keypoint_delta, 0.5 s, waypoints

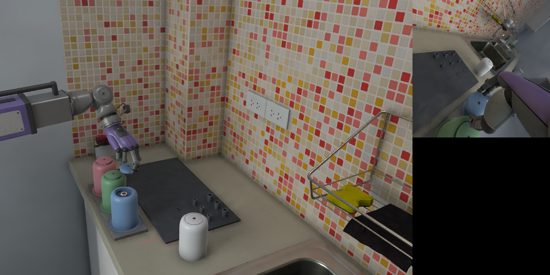R -219 572 1063, 0 100 1, 74 1 -67, 48, tips 15 14 122, 24 77 123, 6 77 123, -8 28 65, -17 31 56. Base. Camera 746, 2 40 92, 100 -5 0

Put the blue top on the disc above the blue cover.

R499496423507501484493500513t501512498i499493500m500493499r500500498l500500501 B500500500
